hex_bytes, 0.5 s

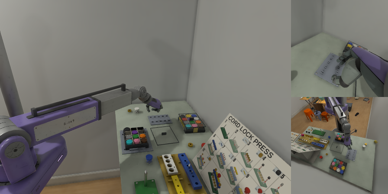R 63 640 1144, -7 93 36, 98 -1 21, 44, tips 15 18 122, 24 77 123, 6 77 123, -8 31 78, -18 32 70. Base. Camera 1539, 1 43 90, 100 -1 0

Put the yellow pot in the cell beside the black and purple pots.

C03452A0A6E09D4A40875800800800800800800800800800800800800800800800800800800
